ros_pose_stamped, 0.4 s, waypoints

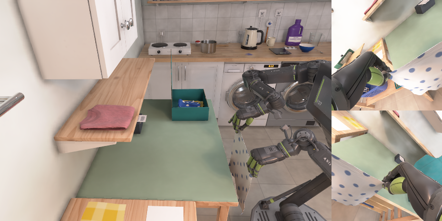R 432 -58 972, 28 0 -96, 96 -1 28, 0, tips 15 43 124, 22 50 126, 4 47 126, -12 47 122, -28 87 110. L 434 200 967, 26 1 -96, -96 -1 -26, 0, tips 14 -42 122, 22 -48 125, 5 -46 125, -13 -47 121, -28 -49 109. Base. Camera 727 852 1625, 6 -86 -51, -100 -5 -3
right_pose: {position: {x: 0.4320, y: -0.0582, z: 0.9716}, orientation: {x: 0.703, y: 0.697, z: 0.099, w: 0.098}}
right_gripper: {position: 0.0000}
right_thumb: {thumb_x: 0.0148, thumb_y: 0.0434, thumb_z: 0.1238}
right_index: {index_x: 0.0219, index_y: 0.0504, index_z: 0.1257}
right_middle: {middle_x: 0.0045, middle_y: 0.0475, middle_z: 0.1258}
right_ring: {ring_x: -0.0123, ring_y: 0.0465, ring_z: 0.1216}
right_little: {little_x: -0.0281, little_y: 0.0866, little_z: 0.1101}
left_pose: {position: {x: 0.4344, y: 0.1997, z: 0.9669}, orientation: {x: -0.705, y: 0.697, z: -0.091, w: 0.097}}
left_gripper: {position: 0.0000}
left_thumb: {thumb_x: 0.0136, thumb_y: -0.0424, thumb_z: 0.1221}
left_index: {index_x: 0.0218, index_y: -0.0478, index_z: 0.1249}
left_middle: {middle_x: 0.0049, middle_y: -0.0460, middle_z: 0.1248}
left_ring: {ring_x: -0.0126, ring_y: -0.0471, ring_z: 0.1214}
left_little: {little_x: -0.0278, little_y: -0.0490, little_z: 0.1094}
base: {forward: 0.0000, left: 0.0000, turn_left: 0.000}

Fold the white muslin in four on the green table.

right_pose: {position: {x: 0.4327, y: -0.0594, z: 0.9271}, orientation: {x: 0.701, y: 0.695, z: 0.115, w: 0.116}}
right_thumb: {thumb_x: 0.0204, thumb_y: 0.0798, thumb_z: 0.1023}
right_index: {index_x: 0.0182, index_y: 0.0276, index_z: 0.1138}
right_middle: {middle_x: 0.0050, middle_y: 0.0367, middle_z: 0.1196}
right_ring: {ring_x: -0.0123, ring_y: 0.0470, ring_z: 0.1217}
right_little: {little_x: -0.0277, little_y: 0.0877, little_z: 0.1100}
left_pose: {position: {x: 0.4347, y: 0.1995, z: 0.9229}, orientation: {x: -0.702, y: 0.695, z: -0.108, w: 0.113}}
left_thumb: {thumb_x: 0.0198, thumb_y: -0.0723, thumb_z: 0.1055}
left_index: {index_x: 0.0176, index_y: -0.0259, index_z: 0.1130}
left_middle: {middle_x: 0.0049, middle_y: -0.0360, middle_z: 0.1189}
left_ring: {ring_x: -0.0126, ring_y: -0.0475, ring_z: 0.1216}
left_little: {little_x: -0.0278, little_y: -0.0492, little_z: 0.1094}
base: {forward: -0.0002, left: 0.0000, turn_left: 0.000}
